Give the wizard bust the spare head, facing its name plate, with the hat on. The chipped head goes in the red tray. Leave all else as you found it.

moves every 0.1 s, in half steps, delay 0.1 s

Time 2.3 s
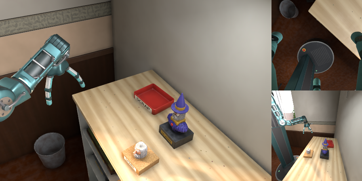C538 R429654452501599512565509424148t500416653i573542653m427542653e411605372

hold
R509492496499500498500t500506500i495497500m505497500
R525478492500502496500t500512500i490494500m510494500
R548458485500504489500t500511500i490494500m510494500
R566444478498504486500t500509500i491495500m509495500
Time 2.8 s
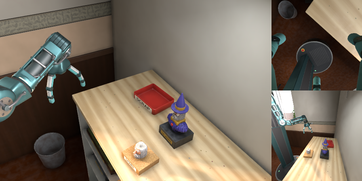C538 R433651451503599512564507424134t500425653i565538653m435538653e412605372

R578436475497506482500t500506500i491495500m509495500
R582436474498508479500t500505500i491495500m509495500
R582436474497508477500t500505500i491495500m509495500
R582436474497508475500t500507500i491495500m509495500
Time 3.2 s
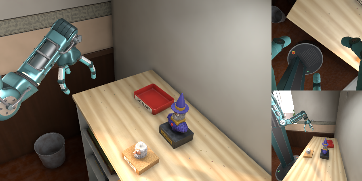C538 R449638445517598511561498421112t500433653i555531653m445531653e415605374

R584434473498508473500t500508500i491495500m509495500
R584436473497508471500t500508500i490494500m510494500
R584436473497508471500t500508500i490494500m510494500
R582438474497510471500t500508500i496498500m504498500
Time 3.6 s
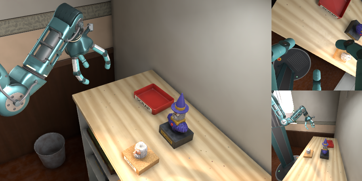C538 R467625440536593508555486418089t500442653i544525653m456525653e419603377

R584438473497510471500t500508500i496498500m504498500
R584436473497510471500t500509500
R584436473497510471500t500503499i492495498m508495498
R583438475498510473500t500514497i479488494m521488494
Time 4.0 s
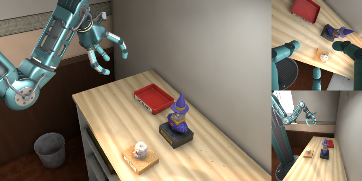C538 R485611434555584504545474414074t500453653i539522653m461522653e426601381

R584438473498508473500t500503500i498499500m502499500
R584438473498508473500t500500501i507504502m493504502
R584438473498508475500
R585438475497508475500t500498500
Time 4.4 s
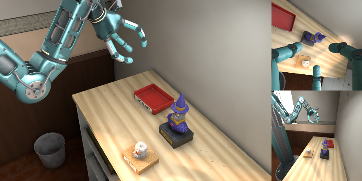C538 R503598429569572499534466412065t500457653i534520652m466520652e433598384

R584438473497508477500i502501500m498501500
R582438474498506479500
R571448478500504483500
R553460483500504489500
